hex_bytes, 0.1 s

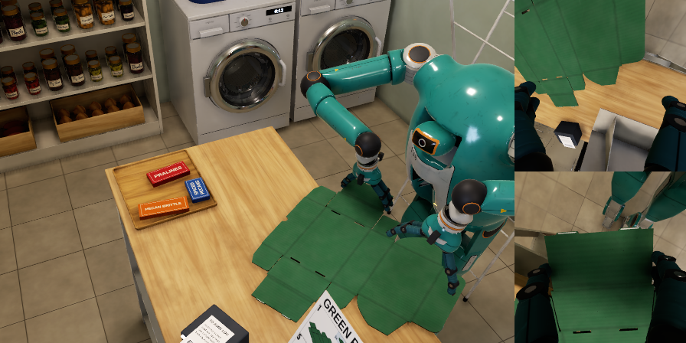R 343 1172 1250, 13 98 17, 80 0 -60, 126, tips 0 -78 143, 12 78 144, -12 80 143. L 381 990 830, -22 97 9, 59 21 -78, 126, tips 0 94 133, 12 -92 135, -12 -92 135. Base. Camera 2044, 0 65 76, 100 0 0

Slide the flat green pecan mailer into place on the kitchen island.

82882F8097D28018D200080080080080080080080080080080D8337DF8087F88000008007C282880083282380083F829800800800
